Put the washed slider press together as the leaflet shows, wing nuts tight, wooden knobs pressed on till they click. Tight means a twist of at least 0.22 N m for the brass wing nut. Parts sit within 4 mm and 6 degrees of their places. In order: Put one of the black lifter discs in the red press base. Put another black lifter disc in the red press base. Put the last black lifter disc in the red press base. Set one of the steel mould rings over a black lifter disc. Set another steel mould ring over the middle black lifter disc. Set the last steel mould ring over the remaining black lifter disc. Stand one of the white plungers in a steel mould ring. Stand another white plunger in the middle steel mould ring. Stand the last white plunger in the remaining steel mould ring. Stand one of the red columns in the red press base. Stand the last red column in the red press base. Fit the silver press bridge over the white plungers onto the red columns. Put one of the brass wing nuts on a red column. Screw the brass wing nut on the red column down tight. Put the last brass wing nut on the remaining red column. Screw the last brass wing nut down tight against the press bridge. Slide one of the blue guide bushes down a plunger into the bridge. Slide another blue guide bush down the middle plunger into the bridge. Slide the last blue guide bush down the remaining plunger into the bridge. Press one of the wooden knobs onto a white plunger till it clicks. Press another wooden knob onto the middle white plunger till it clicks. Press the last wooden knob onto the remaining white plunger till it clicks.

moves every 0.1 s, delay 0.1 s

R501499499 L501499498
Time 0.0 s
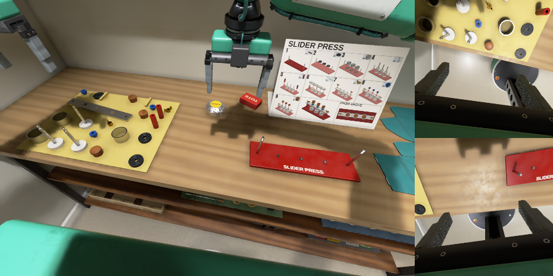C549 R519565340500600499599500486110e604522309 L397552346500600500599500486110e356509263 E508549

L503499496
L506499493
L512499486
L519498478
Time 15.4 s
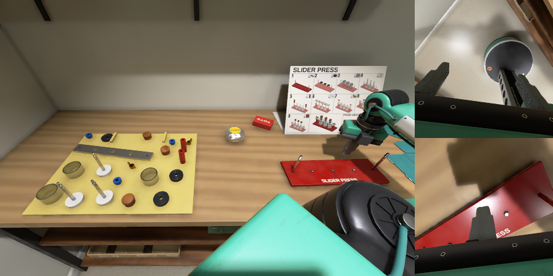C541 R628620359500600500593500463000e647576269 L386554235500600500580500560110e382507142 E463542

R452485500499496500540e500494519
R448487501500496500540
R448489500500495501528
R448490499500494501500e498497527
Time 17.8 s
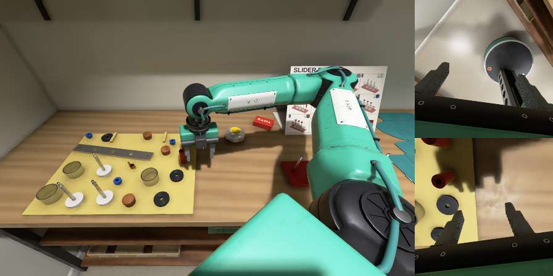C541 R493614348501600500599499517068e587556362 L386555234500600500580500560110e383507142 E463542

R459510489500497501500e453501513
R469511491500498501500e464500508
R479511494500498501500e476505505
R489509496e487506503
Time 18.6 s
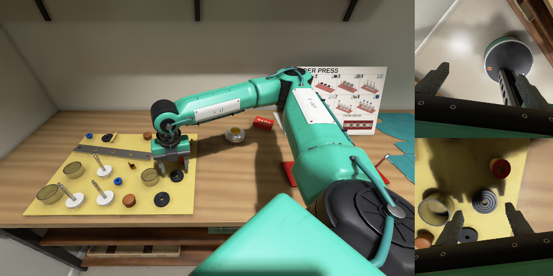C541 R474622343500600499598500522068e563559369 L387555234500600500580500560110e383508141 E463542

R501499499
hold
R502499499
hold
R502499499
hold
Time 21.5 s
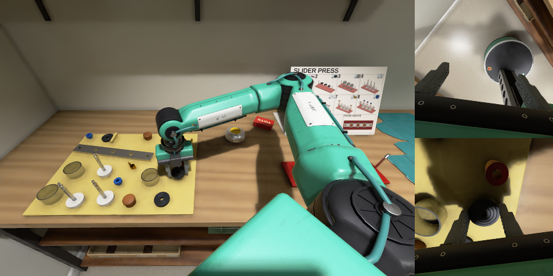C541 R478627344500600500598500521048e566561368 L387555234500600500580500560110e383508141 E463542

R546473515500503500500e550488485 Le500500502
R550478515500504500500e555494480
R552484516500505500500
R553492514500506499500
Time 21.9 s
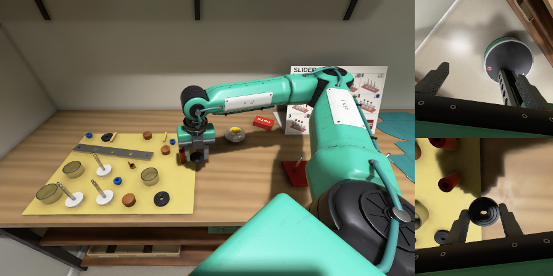C541 R496615350499600500599501517048e588556362 L386554234500600500580500560110e383507141 E463542

R554496514500506499500
R555499512500506499500
R555500511500506499500
R555499509500507499500
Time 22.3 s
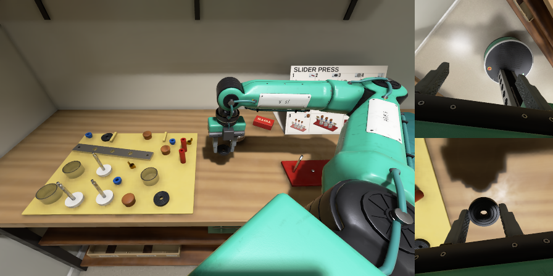C541 R519612356500600500600500508048e612559347 L386554234500600500580500560110e383507142 E463542

R556499508500507500500
R556500507501507500500
R556499506501507499500
R555499504500507499500
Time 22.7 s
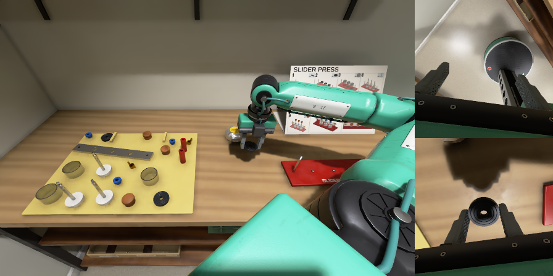C541 R544612360499600500600501497048e630562327 L386554234500600500580500560110e383507142 E463542

R555500502500508499500e524508453
R556501501500508499500e521510453
R556502500500507500500e516508455
R556503498500507500500e513506456
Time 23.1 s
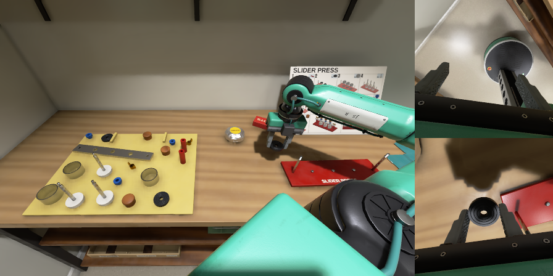C541 R568613362500600500599500486048e641567306 L386555235500600500580500560110e383507142 E463542

R556503497500507499500e512505456
R555504495500506499500e508504460
R555506494500506499500e506503462
R555507493501506499500e504505462
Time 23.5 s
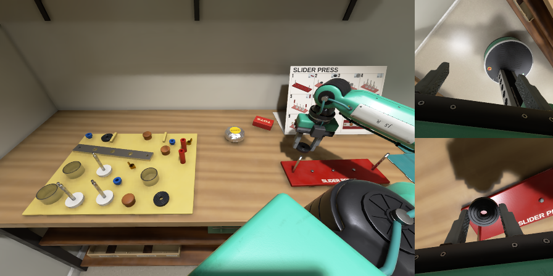C541 R592615361499600499597500476048e646569287 L386555235500600500580500560110e382507142 E463542

R553507492501505499500e502503467
R550508492500505500500e501501472
R546509491500504500500e500502475
R539509491500503499500e500501478
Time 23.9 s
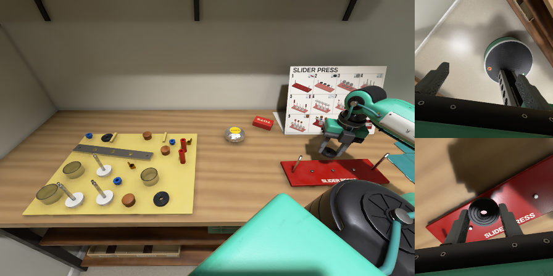C541 R615619358499600500595500468048e647570272 L386555235500600500580500560110e382507142 E463542

R532510492500502499500e499503486
R523510495e499504491
R514509497500501500500e500500493
R508506498e500500496 L500500499
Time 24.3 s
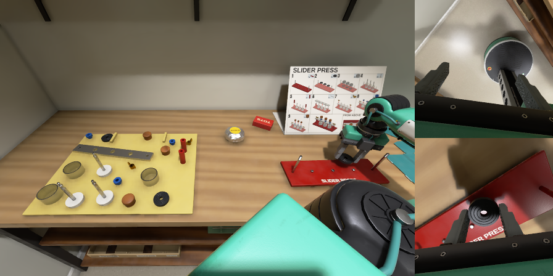C541 R630624355500600500594500465048e647572265 L386555235500600500580500560110e382507142 E463542

R504503498
hold
hold
hold
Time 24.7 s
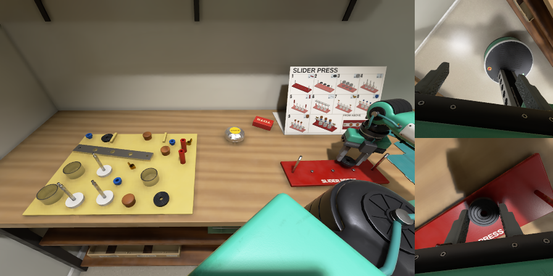C541 R632626354500600499593500464048e647572264 L386555235500600500580500560110e382507142 E463542

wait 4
R499499500
hold
R499499499
hold
hold
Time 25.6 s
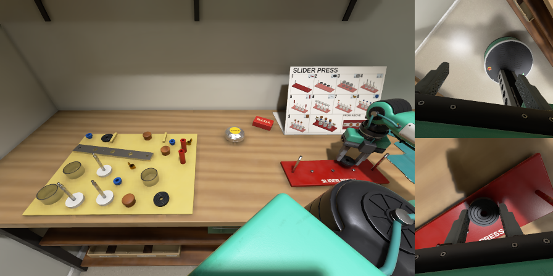C541 R632626354500600499593500464048e647572264 L386555235500600500580500560110e382507142 E463542

R503500494
R507501489501500500500
R510503485
R511504484e498502483
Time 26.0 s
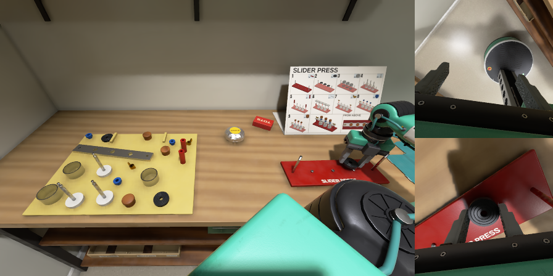C541 R634627351500600500593500464048e647572261 L386555235500600500580500560110e382507142 E463542

R508505489e498504489
R503505495
R500504499
R500504500
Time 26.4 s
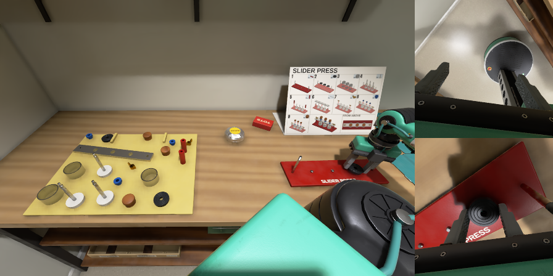C541 R636629348500600500593500464048e646573256 L386555235500600500580500560110e382507142 E463542

R500504500
R500504499
hold
hold
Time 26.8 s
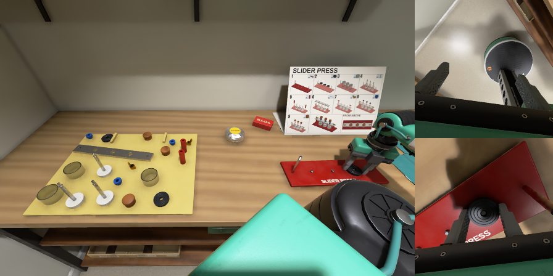C541 R637631348500600500593501464048e646573256 L386555235500600500580500560110e382507142 E463542

R500500499500500499511
hold
R500500499500500500500
hold
R499498500
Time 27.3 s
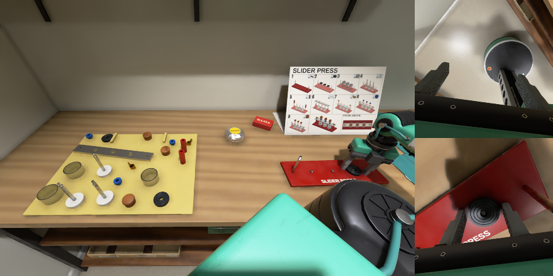C541 R637631348500600500593500464059e646573256 L386555235500600500580500560110e382507142 E463542

R498493500
R496486500
R486479503500499500500e501498507
R474475506500498500503
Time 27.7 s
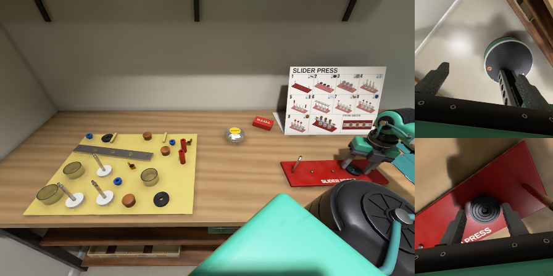C541 R636628348500600500593500464059e646572256 L386555235500600500580500560110e382507142 E463542

R461477509500498500500
R452481510500497500506e502496526
R448483510500496500500e502499529
R448484509500496501500e501497532
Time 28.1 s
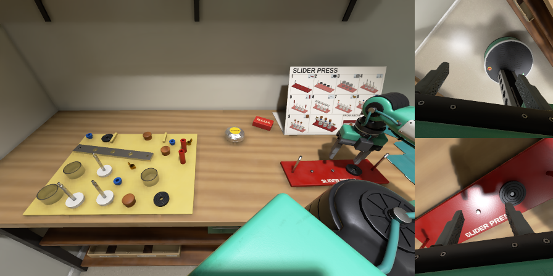C541 R620619352501600500595500468068e647570264 L386555235500600500580500560110e382507142 E463542

R447485507500496501500e499497536
R447484505500495501500e498497537
R447484503500495501500e495496541
R447484502500495500500e494496543
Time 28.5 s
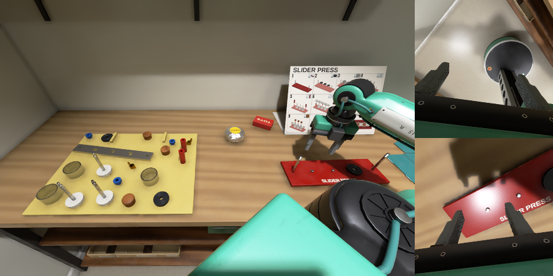C541 R597611355500600500597500474068e647568279 L386555235500600500580500560110e382507142 E463542

R446484501500494500500e492495545
R446486499500494501500e488495547
R446492498500494501500e485494548
R445498496500494501500e483493548
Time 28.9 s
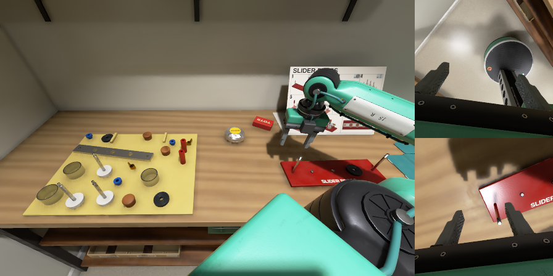C541 R573606356501600500598500482068e644567299 L386555235500600500580500561110e382507142 E463542

R445502494500494501500e478492549
R446505492500493500500
R446506490500493500500
R446505488500494501500
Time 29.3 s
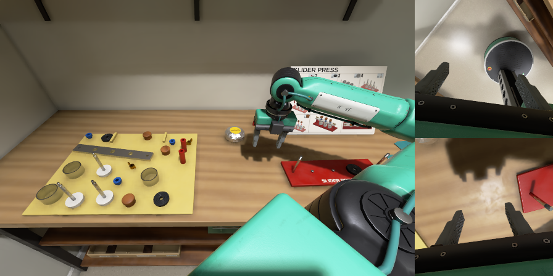C541 R549606354501600500600499492068e634563321 L386555235500600500580500560110e383507142 E463542

R446505487500494501500
R447505485500494501500
R447505483500494501500e453493543
R448505481500494501500
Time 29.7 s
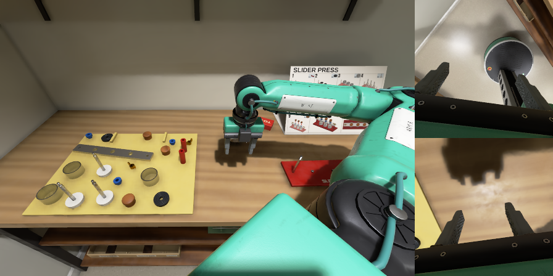C541 R525609349501600500600499501068e617560343 L386555235500600500580500560110e383507142 E463542

R449505480500494501500
R449506479499494501500
R450506477500494500500
R451506476500495500500
